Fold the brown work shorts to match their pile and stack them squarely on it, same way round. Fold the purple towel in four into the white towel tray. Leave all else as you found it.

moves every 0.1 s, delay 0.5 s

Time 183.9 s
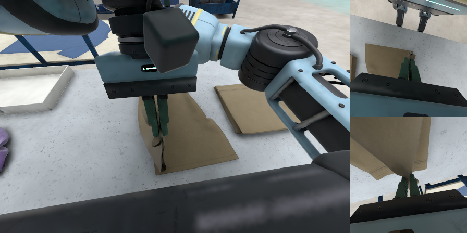C555 R476585373486590542401491486008e548533309 L493549277505594466401500486004e415511284 E492555

hold
hold
hold
hold
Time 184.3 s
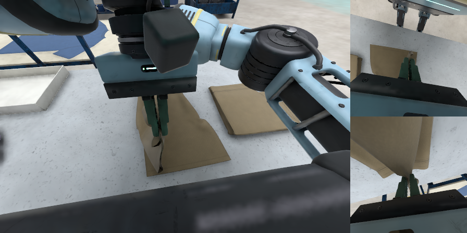C555 R476585373486590542401491486008e548533309 L493549277505594466401500486004e415511284 E492555

hold
hold
hold
hold
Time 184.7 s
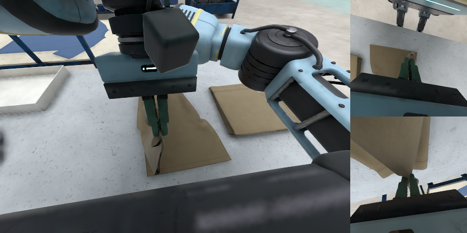C555 R476585373486590542401491486008e548533309 L493549277505594466401500486004e416511284 E492555

hold
hold
R500501500500500501500 L501505500
R501503500499500503500 L502511500
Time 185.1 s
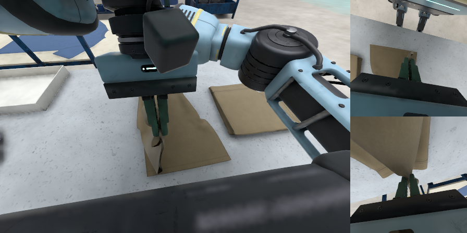C555 R476585373486590542401491486008e548533309 L493549277505594466401500486004e416511284 E492555

R502504501499500505500 L503516501
R502504502498501506500 L505519501
R501505501498500506500 L507520501
R501505500498500506500 L508519501
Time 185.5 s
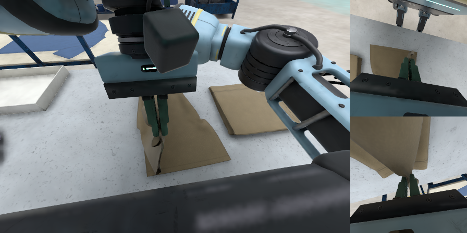C555 R476585373486590542401491486008e548533309 L493549277505594466401500486004e416511284 E492555

R502504500498500506500 L509518501
R502504501498500506500 L511518501
R502504501498499506500 L513518502
R501504500498499506500 L513517502
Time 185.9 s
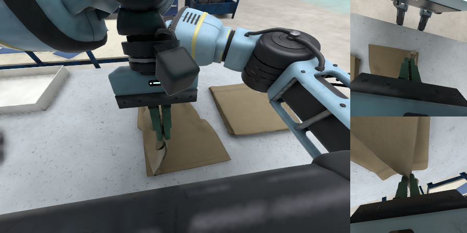C555 R477586373480589540402485487008e551535310 L494555277505594466401500486004e416515285 E492555

R502504500498500505500 L513517502
R501504500498500505500 L514517501
R502503501498499505500 L513517502501500500500e512504503
R502504501498499505500 L513517502
